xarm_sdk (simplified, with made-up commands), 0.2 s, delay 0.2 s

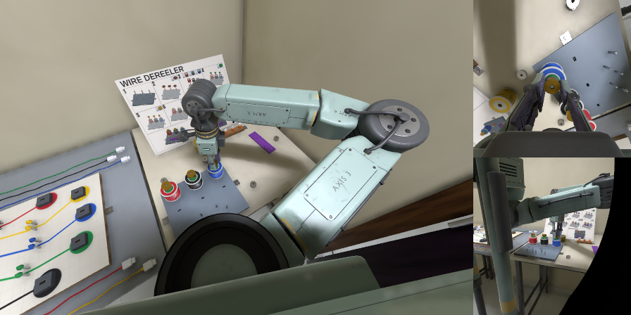R 559 14 875, 0 0 -100, -98 19 0, 27. Base. Head -10 54. Camera 228 -12 1339, 58 -10 -81, -17 -99 0
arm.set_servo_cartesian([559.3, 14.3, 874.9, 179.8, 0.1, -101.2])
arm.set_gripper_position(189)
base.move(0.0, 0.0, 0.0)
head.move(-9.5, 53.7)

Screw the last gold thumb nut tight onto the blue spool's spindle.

arm.set_servo_cartesian([559.5, 14.3, 874.9, 180.1, -0.3, -155.3])
arm.set_gripper_position(125)
base.move(0.1, 0.0, 0.0)
